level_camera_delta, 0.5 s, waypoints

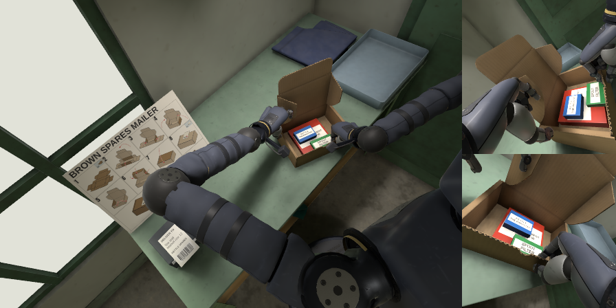R 244 864 515, -5 100 3, -22 -4 98, 0, tips 14 44 122, 16 54 126, 6 45 63, -10 43 56, -22 42 51. L 73 780 555, 26 90 34, -54 43 -73, 40, tips 15 -8 124, 16 -84 125, 6 -44 74, -10 -40 66, -22 -39 59. Camera 1712, -12 86 50, 99 14 0

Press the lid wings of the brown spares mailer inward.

R503517500497500498501t507537476i510456469r500500500l500500501 L505505538500491500502t500500500i500495500m500500500r500500500l500500500
